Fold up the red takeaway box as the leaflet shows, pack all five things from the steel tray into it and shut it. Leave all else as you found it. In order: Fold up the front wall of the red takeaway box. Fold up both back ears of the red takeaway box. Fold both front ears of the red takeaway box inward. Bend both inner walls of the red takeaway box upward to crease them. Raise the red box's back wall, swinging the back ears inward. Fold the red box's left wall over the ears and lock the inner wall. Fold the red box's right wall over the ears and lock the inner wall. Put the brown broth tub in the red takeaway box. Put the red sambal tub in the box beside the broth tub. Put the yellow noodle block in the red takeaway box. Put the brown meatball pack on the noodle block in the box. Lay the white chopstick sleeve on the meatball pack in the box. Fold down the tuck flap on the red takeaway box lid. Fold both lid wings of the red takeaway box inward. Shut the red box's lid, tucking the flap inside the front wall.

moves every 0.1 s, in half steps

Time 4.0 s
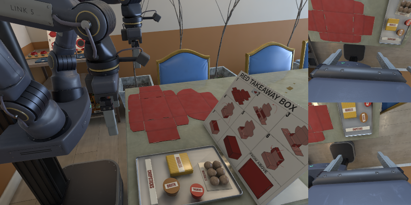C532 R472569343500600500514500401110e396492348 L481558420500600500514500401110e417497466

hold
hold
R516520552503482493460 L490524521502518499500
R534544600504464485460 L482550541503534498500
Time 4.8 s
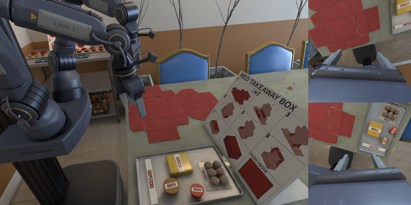C532 R483583373513599508549501413071e406493349 L476574433502600503478503402110e414495476

R541550620506458481460 L481558550503542498500
R539550621508456480460 L479558548502540496500
R539550621509456482460 L479558548503540498500
R541550620508456483465 L481558550503540498500
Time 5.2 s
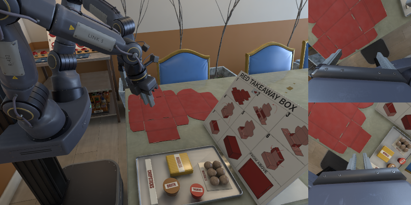C532 R493595402522595520577496436013e422496352 L472589444506600504446507416110e412494483

R542550622506458481500 L482558548503540498500
R540548618506458481500 L481556547503540498500
R538548619508456480500 L479556548503540498500
R539550621508456480500 L479558548503542498500
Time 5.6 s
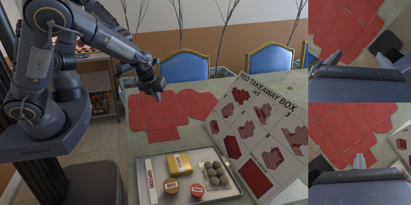C532 R502606428526591533592487464000e441505361 L468601455509600504423509437110e412495488

R539550621506458481500 L481558547503542498500
R538550619508458483500 L481558547503540498500
R539550621509456482500 L479560548503540498500
R539550617508458480500 L481558547503540498500
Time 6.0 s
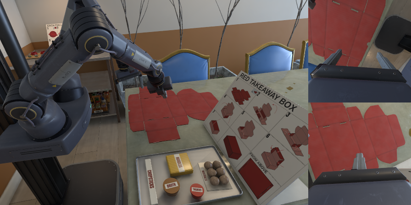C532 R509616451525586544597477490000e458520372 L465613464511599503409512460110e415497493

R539548617506458481500 L481556547503540498500
R536546609505460482500 L482552544503536498500
R522530565504476488500 L488532525502522499500
L495510506502508499500
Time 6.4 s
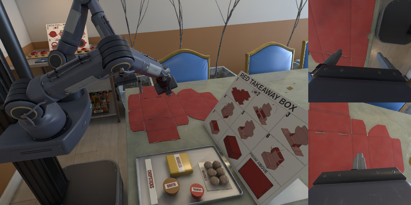C532 R516626472521582554593466515000e469538382 L462624473513599502402513485110e419500496

R502496499 L497498499
hold
hold
hold
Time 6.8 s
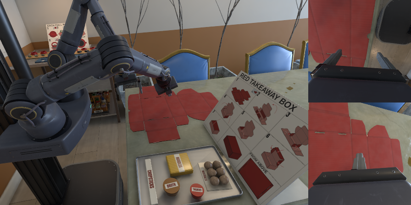C532 R516626472522582554593466514000e469538382 L462624473513599503402514485110e419500496

hold
hold
R497498499
L497498499
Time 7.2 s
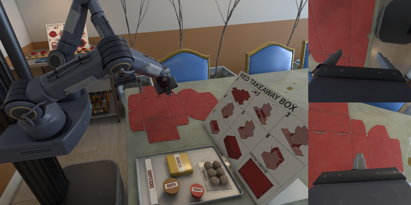C532 R516626472522582554593466514000e469538382 L462624473513599503402514485110e419500496

hold
hold
L499498498
hold
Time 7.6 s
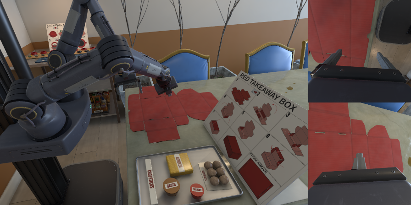C532 R516626472522582554593466514000e469538382 L461624473513599503402514485110e418500496

Le502504511
Le504510527
Le505516540
Le506518544
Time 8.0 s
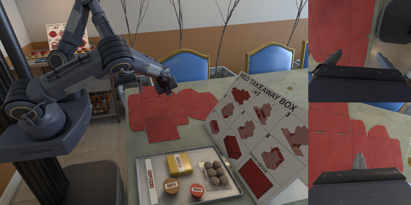C532 R516626472522582554593466514000e469538382 L461624472513599503402514485110e419502501

Le506520544
Le506522544
Le506526544
L497500499e507528546
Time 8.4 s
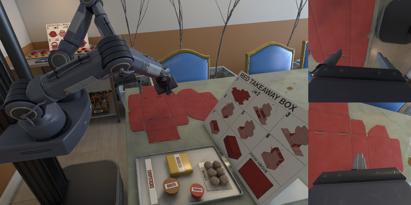C532 R516626472522582554593466514000e469538382 L461624473513599503402514485110e420507510

Le508528543
hold
R498498497
hold
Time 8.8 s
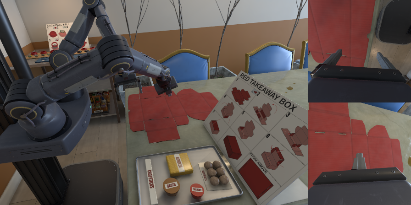C532 R516625472522582554593466514000e469538382 L461624473513599503402514485110e421510516

hold
hold
R500542500 L493506505501500494500
R502580499 L490514510502500489500
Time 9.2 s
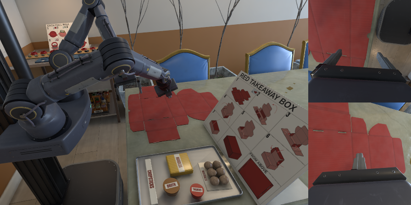C532 R516632472521582553593466514000e470540382 L461625473516599503402516485110e421510515

R501576497 L486518512501500487500
R497544499502500499500 L485516510501500487500
R481520508 L483516511501500487500
R466504518 L485518510501500487500
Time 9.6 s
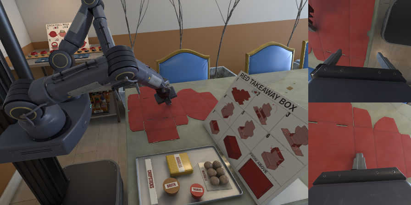C532 R515640473522581554593465514000e472546385 L458629476526597504405526485110e420509514

R455502526 L487518509502500489500
R454504529 L488516508500500490500
R453504527 L490516507502500492500
R458500524 L491516504501500494500
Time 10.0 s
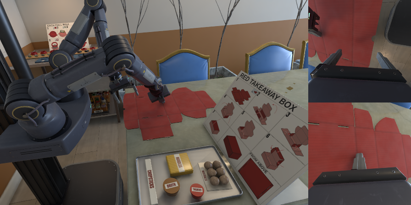C532 R507640478522581554593465514000e469541393 L456632477532595504406532486110e423511515

R474488515 L496514501
R486478505501500504500 L497512499501500497500
R486484483499500520500 L497510499
R480500463499498537500 L497510499
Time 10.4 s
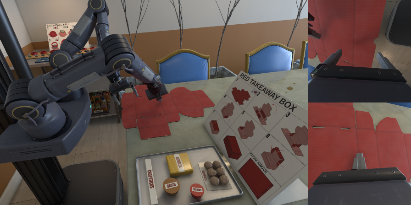C532 R502638478514584553596475514000e469540391 L455636478534594505407534486110e426515517

R476508454500498546500 L499512498
R475508459501498543500 L499510498
R481506476502498528500 L497510499
R493508493 L497510499
